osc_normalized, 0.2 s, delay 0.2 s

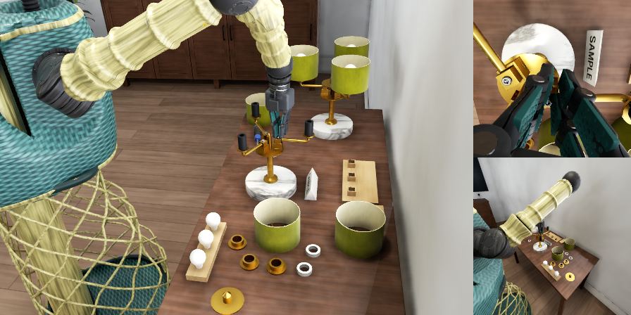R 666 -274 222, -1 0 -100, 56 -83 -1, 9. Base. Camera 0 -1370 937, 35 77 -53, 89 -46 -7

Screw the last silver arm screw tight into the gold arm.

[-0.010, -0.043, 0.006, 0.005, -0.005, -0.654, 1.00, 0.000, 0.000, 0.000]
